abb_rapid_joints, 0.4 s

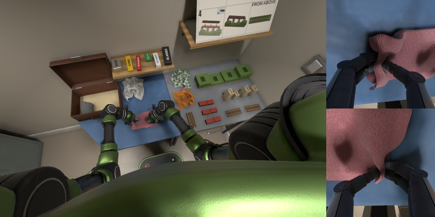R joints -19 -5 87 40 -74 98, 402 -38 18, 0 1 -100, 4 -100 -1, 6, tips 0 -9 139, 12 14 144, -12 14 144. L joints -1 -1 83 46 -87 81, 439 120 22, -1 -10 -99, -9 -99 10, 2, tips 0 9 142, 12 -10 145, -12 -10 145. Torso joints 756. Base. Camera 91 -14 939, 40 -10 -91, -24 -97 0
T_ROB_R: MoveAbsJ [-18.8,-4.6,87.4,40.4,-73.9,98.2], vmax, fine, tool0;
T_ROB_R: g_MoveTo 6.1;
T_ROB_R: Set_thumb [0.0,-9.3,139.2];
T_ROB_R: Set_index [11.5,14.1,144.0];
T_ROB_R: Set_middle [-11.5,13.7,143.6];
T_ROB_L: MoveAbsJ [-1.2,-0.8,82.7,45.9,-87.1,81.4], vmax, fine, tool0;
T_ROB_L: g_MoveTo 2.0;
T_ROB_L: Set_thumb [0.0,8.7,141.6];
T_ROB_L: Set_index [11.5,-10.2,144.6];
T_ROB_L: Set_middle [-11.5,-10.4,144.5];
Set_torso [755.8];
Set_base [0.0,0.0,0.0];

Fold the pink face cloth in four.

T_ROB_R: MoveAbsJ [-19.6,-4.1,86.4,40.5,-73.0,98.4], vmax, fine, tool0;
T_ROB_R: g_MoveTo 0.0;
T_ROB_R: Set_thumb [0.0,-10.3,142.2];
T_ROB_R: Set_index [11.5,9.0,144.0];
T_ROB_R: Set_middle [-11.5,9.9,143.7];
T_ROB_L: MoveAbsJ [-1.2,-0.7,82.5,45.9,-87.1,81.3], vmax, fine, tool0;
T_ROB_L: g_MoveTo 0.0;
T_ROB_L: Set_thumb [0.0,-10.2,131.1];
T_ROB_L: Set_index [11.5,5.0,137.3];
T_ROB_L: Set_middle [-11.5,6.0,136.6];
Set_base [0.0,-0.1,0.0];
